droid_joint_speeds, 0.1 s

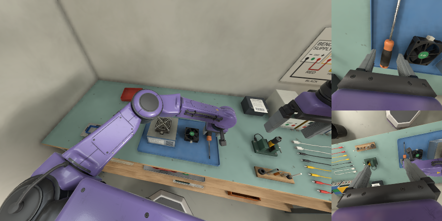R joints 155 63 52 115 -15 -123 82, 401 -277 341, 0 1 -100, -9 100 1, 94. L joints 97 -14 62 62 -60 -77 102, 521 -130 47, 21 2 -98, -9 100 0, 60. Torso joints 736. Base. Head 16 50. Camera 124 21 647, 62 18 -77, 28 -96 0

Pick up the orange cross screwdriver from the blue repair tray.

[0.00, 0.00, 0.00, 0.00, 0.00, 0.00, 0.00, 0.00, -0.09, -0.07, -0.09, -0.13, -0.04, 0.08, -0.05, 0.36, 0.000, 0.000, 0.000, 0.00, 0.00, 0.00]
